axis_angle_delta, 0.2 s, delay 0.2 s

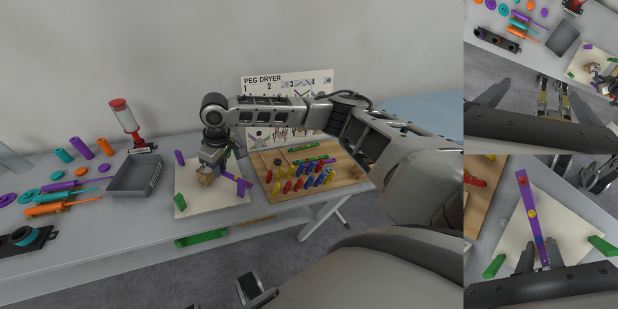R 415 -126 94, 0 0 -100, -57 82 0, 24. L 437 230 425, 0 0 -100, 0 -100 0, 110. Base. Head -24 45. Camera 114 -33 475, 65 -29 -71, -41 -91 0

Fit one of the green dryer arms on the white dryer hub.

right position: 0.1 -0.3 3.3; rotation: -0.30 -0.86 -0.41 0.1; gripper: 2.7
left position: 0.0 0.0 0.0
base: 0.0 0.0 0.0
